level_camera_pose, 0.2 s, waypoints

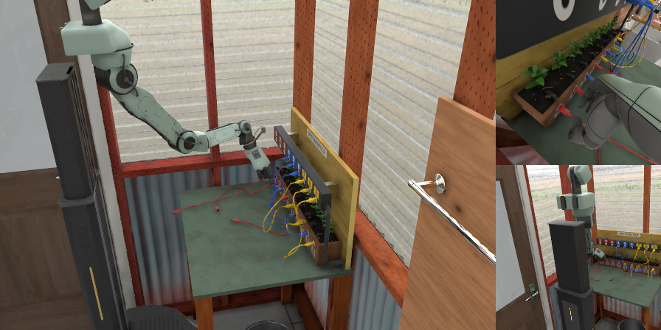R 67 1031 1931, 20 93 31, 40 21 -89, 12, tips 22 35 129, 23 79 130, 8 52 89, -13 48 79. Base. Camera 1121, -1 45 89, 100 2 0
R517758733520593531540521411012t500500500i500500500m500500500r500500500 B500500500

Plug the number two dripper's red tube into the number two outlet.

R510756728504597525557519420011i500499500
